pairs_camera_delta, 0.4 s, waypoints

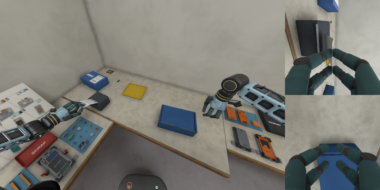R 377 105 548, 0 69 72, -31 68 -66, 12, tips 19 -14 131, 19 14 131, -19 14 131, -19 -14 131. L -397 66 612, 45 -43 78, 12 -84 -53, 0, tips 19 5 131, 19 -5 130, -19 -5 130, -19 6 130. Base. Head 3 46. Camera 622, 0 -70 -72

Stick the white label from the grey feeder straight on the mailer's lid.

R: position x=+0 y=+0 z=+0 rotation rx=+0.1 ry=+0.0 rz=+0.0 grip=-1 thumb thumb_x=+0 thumb_y=+0 thumb_z=+0 index index_x=+0 index_y=+0 index_z=+0 middle middle_x=+0 middle_y=+0 middle_z=+0 ring ring_x=+0 ring_y=+0 ring_z=+0 | L: position x=+124 y=+4 z=-18 rotation rx=+0.3 ry=+0.4 rz=-0.2 thumb thumb_x=+0 thumb_y=-16 thumb_z=-8 index index_x=+0 index_y=+20 index_z=-12 middle middle_x=+0 middle_y=+21 middle_z=-13 ring ring_x=+0 ring_y=-21 ring_z=-12 | base forward=+0 left=+0 turn_left=+0.0 | head pan=+0.2 tilt=+0.1
